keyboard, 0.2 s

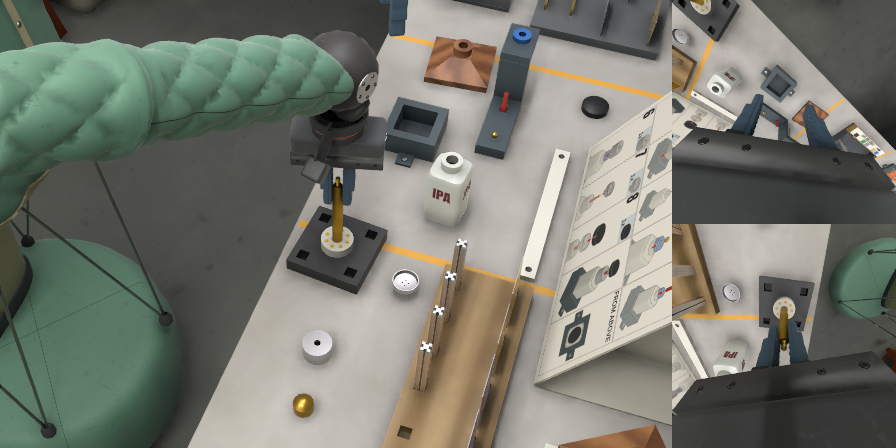R 4 946 802, 0 100 0, -100 0 8, 13. L 76 832 1022, 0 100 0, -14 0 99, 56. Camera 1873, 0 78 62, 100 0 0

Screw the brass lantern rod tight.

R> z17
